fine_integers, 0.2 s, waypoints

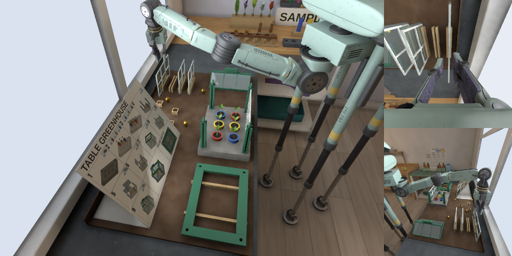R 736 -450 183, -9 -15 -98, 86 -50 -1, 20. Base. Camera 939 649 750, -22 -69 -69, -95 33 -2
73647,-45016,18272,26441,15186,-2402,2000,0,0,0

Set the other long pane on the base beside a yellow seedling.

73838,-45381,18126,26395,15180,-2286,2000,6,0,0
